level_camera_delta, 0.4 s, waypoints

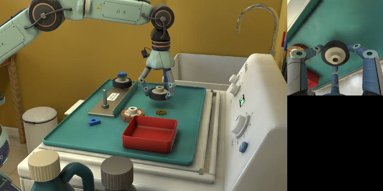R 58 388 986, 0 100 0, 99 0 11, 67, tips 0 -42 146, 37 21 146, -35 21 147. Base. Camera 1379, 0 38 93, 100 -1 0

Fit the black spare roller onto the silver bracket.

R355444473500500500486t500516496i480488494m520488494 B500500500
